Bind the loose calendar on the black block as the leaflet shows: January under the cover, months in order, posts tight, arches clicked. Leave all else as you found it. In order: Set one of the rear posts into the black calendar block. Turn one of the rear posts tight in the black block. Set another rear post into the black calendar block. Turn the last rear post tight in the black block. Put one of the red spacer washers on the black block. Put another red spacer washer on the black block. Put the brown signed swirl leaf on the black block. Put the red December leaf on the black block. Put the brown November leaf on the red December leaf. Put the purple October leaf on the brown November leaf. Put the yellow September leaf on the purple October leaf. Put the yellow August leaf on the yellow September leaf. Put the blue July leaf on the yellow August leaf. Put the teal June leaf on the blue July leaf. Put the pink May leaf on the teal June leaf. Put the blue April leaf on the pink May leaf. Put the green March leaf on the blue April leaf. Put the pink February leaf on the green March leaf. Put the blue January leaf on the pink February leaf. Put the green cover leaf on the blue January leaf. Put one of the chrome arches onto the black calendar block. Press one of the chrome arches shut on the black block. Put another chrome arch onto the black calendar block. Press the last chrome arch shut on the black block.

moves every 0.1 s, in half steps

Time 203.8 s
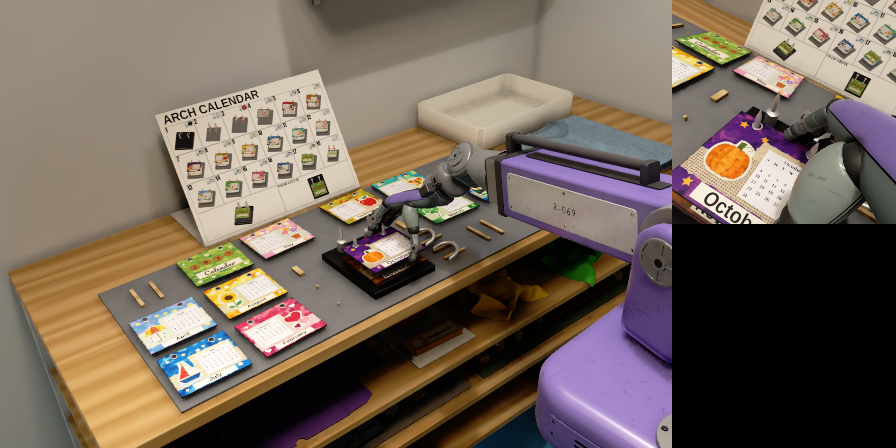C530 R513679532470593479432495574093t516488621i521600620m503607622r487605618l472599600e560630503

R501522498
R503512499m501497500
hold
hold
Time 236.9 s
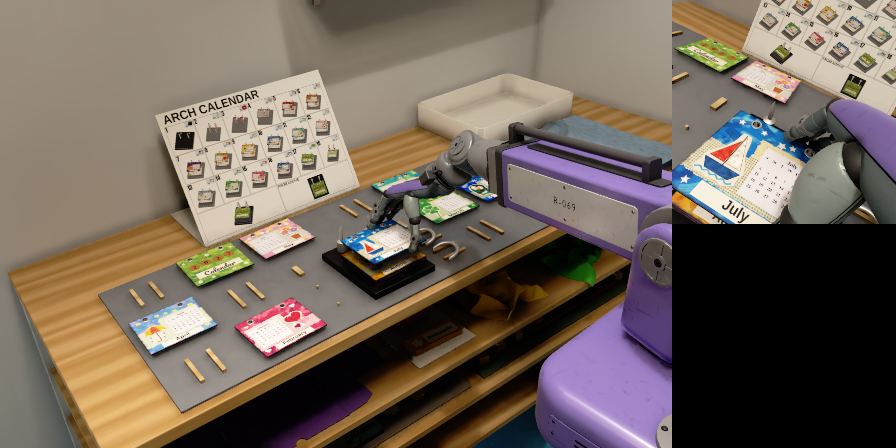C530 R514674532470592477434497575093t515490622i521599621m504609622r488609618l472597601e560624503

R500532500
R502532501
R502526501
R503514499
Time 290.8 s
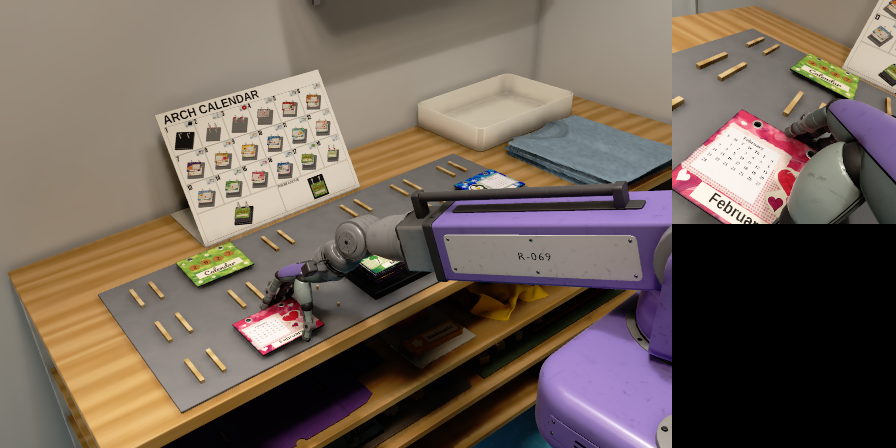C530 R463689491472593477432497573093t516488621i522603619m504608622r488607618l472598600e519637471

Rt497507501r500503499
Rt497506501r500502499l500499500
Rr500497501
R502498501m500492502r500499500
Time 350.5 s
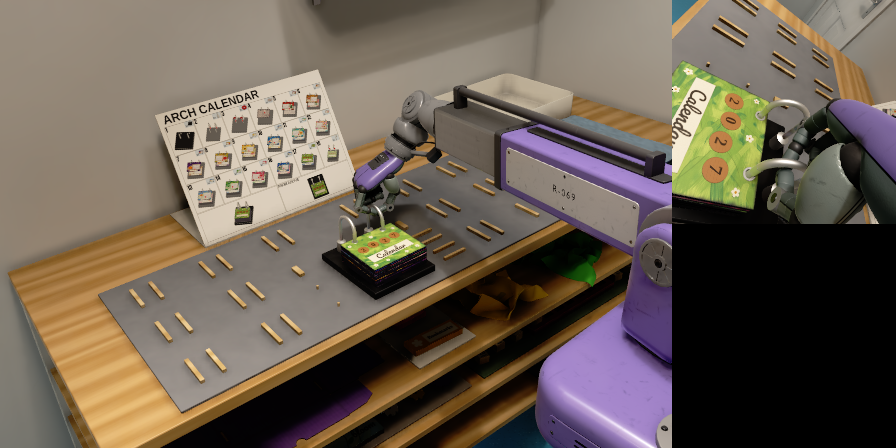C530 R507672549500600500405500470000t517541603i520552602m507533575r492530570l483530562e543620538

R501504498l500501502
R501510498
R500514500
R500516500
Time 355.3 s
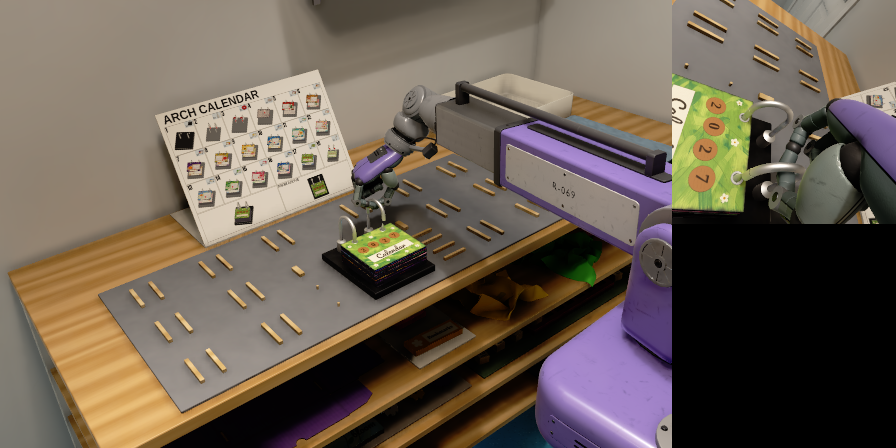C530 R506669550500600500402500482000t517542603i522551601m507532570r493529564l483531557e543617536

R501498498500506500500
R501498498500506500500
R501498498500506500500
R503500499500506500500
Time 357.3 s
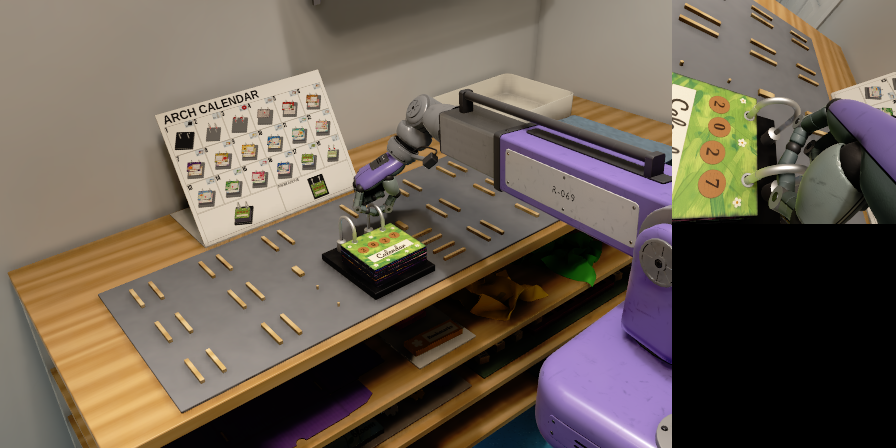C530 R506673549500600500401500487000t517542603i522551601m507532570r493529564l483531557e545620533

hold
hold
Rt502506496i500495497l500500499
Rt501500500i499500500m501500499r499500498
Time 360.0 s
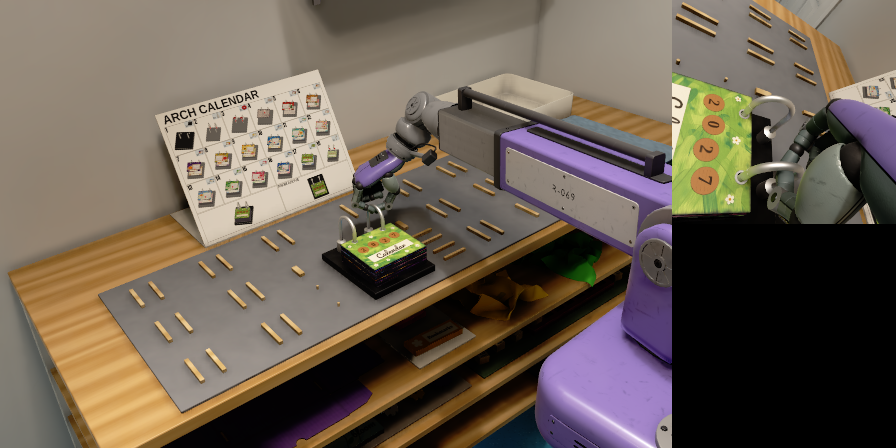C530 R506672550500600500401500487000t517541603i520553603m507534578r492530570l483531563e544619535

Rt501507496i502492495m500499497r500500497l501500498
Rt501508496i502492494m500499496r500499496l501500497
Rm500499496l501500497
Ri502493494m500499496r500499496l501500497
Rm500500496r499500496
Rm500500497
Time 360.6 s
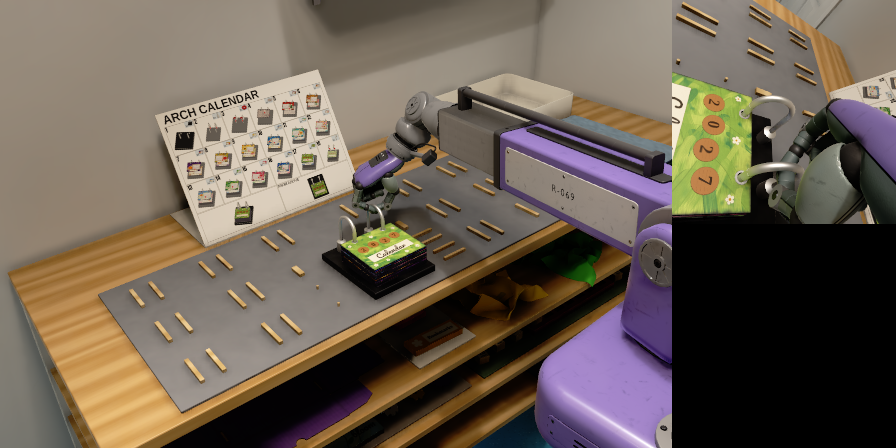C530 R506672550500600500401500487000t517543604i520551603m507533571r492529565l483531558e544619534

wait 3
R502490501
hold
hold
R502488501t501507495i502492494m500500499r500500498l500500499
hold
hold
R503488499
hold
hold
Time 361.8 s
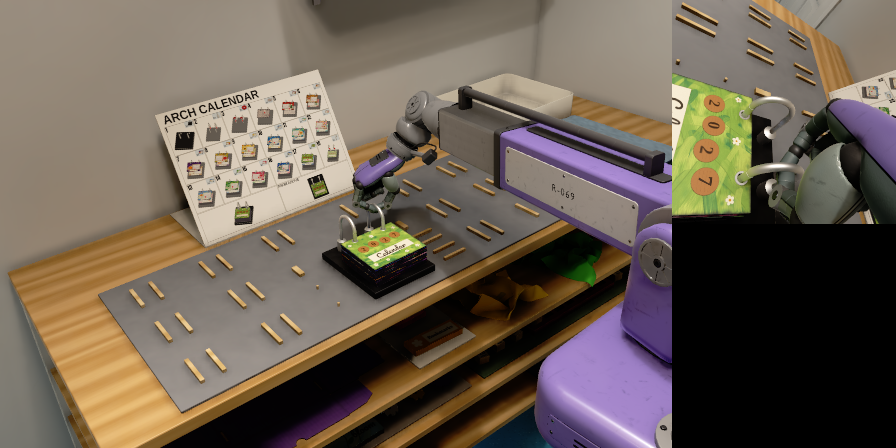C530 R506671550500600500401500487000t517543604i520551603m507533570r492529564l482531556e545619534

hold
R501496498t501506496i501494494m500500501r500500501l501500502
R501502498t500497499i500504499m499501507r500500504
R501502498t499487501i498515502m499501512r499501510l501500509
Rt499484501i497519503m499502510l500501512
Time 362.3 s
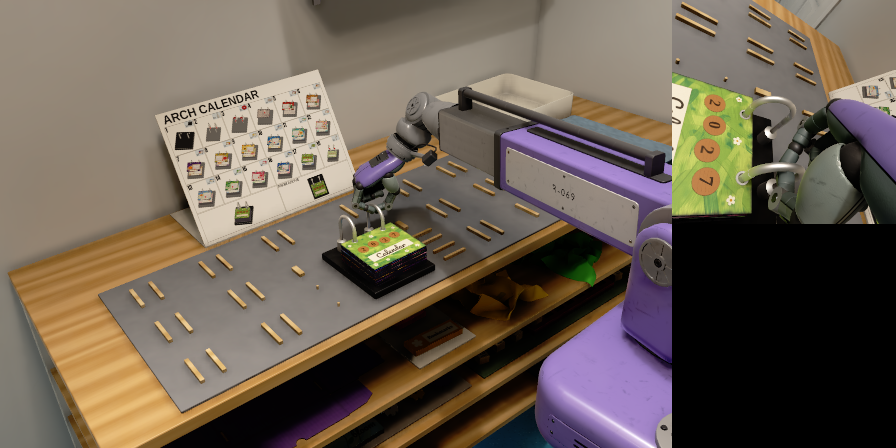C530 R506672550499600500401499487000t517539604i520556603m507533576r492529568l483531560e544619535

Rt500486500i497515502m500503509
R503498499t501492501m500503507r500501503
R503488499t501497500i499502500m500501503r500501503
R503476499m500501502l500501502
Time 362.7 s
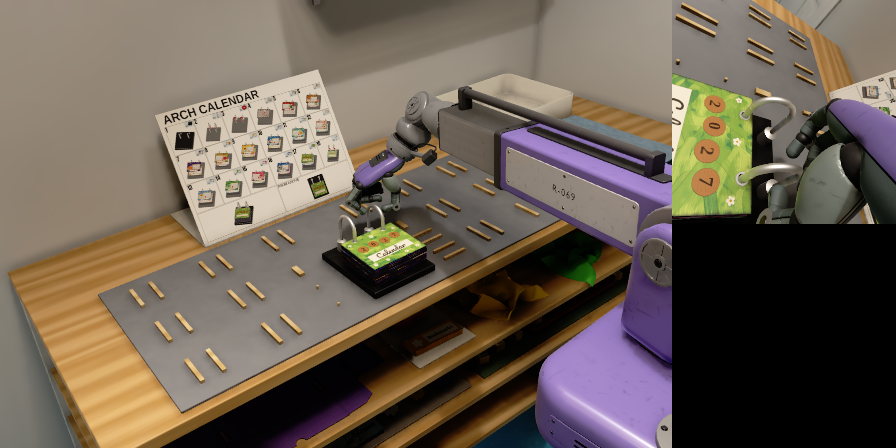C530 R506671550500600500401500487013t517525605i517571605m506536586r492530577l482531569e544619535

R503456499m500500501r500501501l500501502
R508440502
R529438513
R552444526
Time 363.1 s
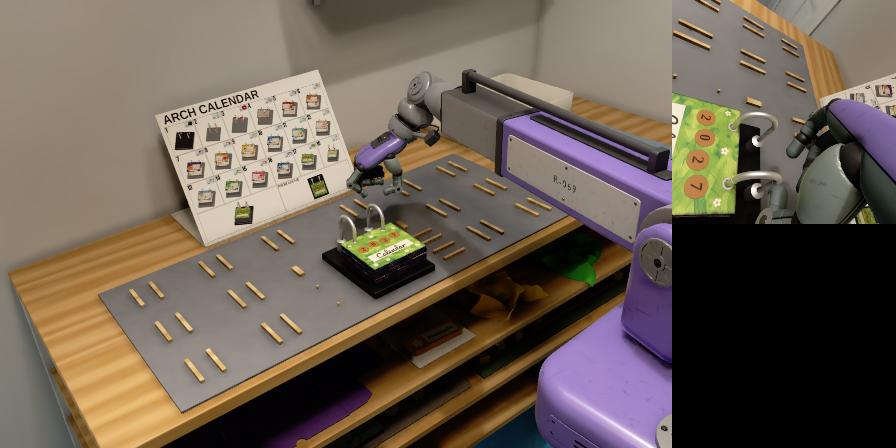C530 R509661551500600500401500488013t517525604i517571605m506536587r492531578l482532570e546610535

R565454531
R563464530
R547474522
R529482515
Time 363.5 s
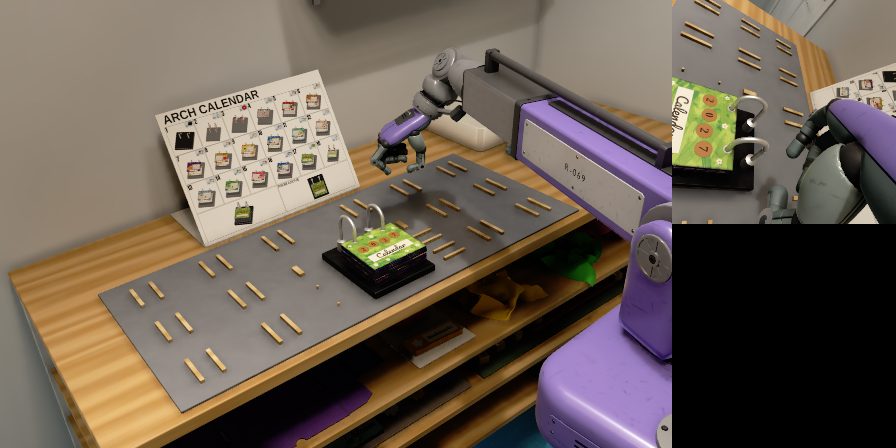C530 R520653557499600500401499487013t517525604i517571605m506536587r492531578l482532570e556603541

R515492505
hold
hold
hold
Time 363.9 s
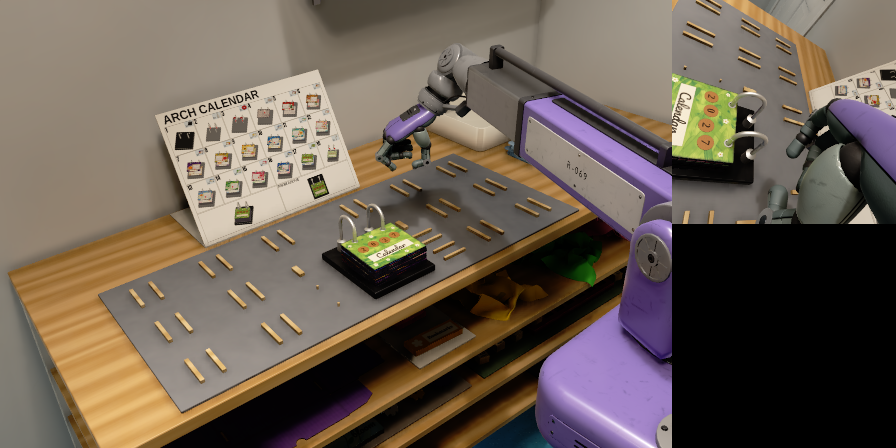C530 R522652558499600500401500487013t517525604i517571605m506536587r492531578l482532570e558603542

hold
hold
hold
hold
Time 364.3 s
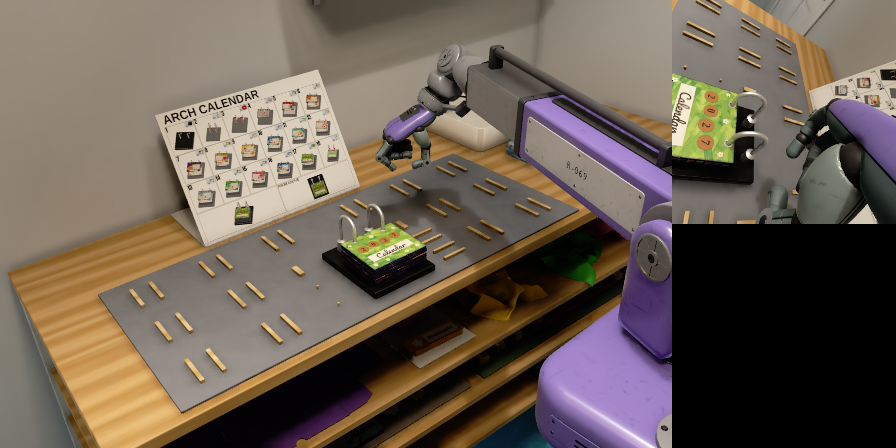C530 R522652558500600500401500487013t517525604i517571605m506536587r492531578l482532570e558603541

hold
hold
hold
hold
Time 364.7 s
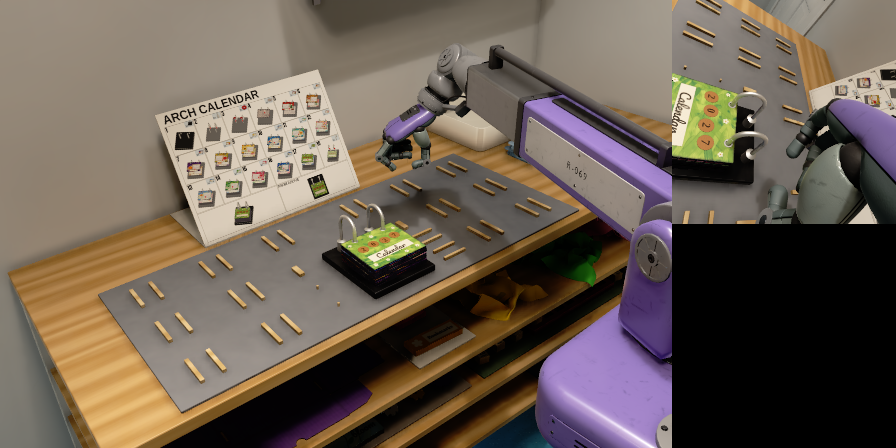C530 R522652558500600500401500487013t517525604i517571605m506536587r492531578l482532570e558603541

done
